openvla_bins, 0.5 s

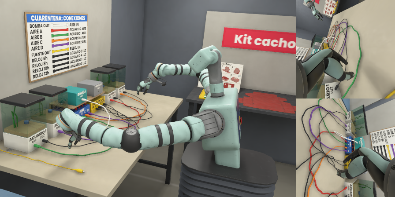R -43 -33 1751, -25 74 63, -89 7 -44, 16, tips 13 19 105, 13 59 105, 5 37 62. L -348 214 1262, -37 84 40, -36 26 -90, 17, tips 13 -19 104, 13 -60 105, 5 -36 62. Base. Camera 1501, 7 -95 -30

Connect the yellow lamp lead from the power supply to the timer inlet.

127 128 127 128 128 128 52 128 128 128 128 128 128 128 128 128 128 129 127 128 128 128 52 128 128 128 128 128 128 128 128 128 64 190 128
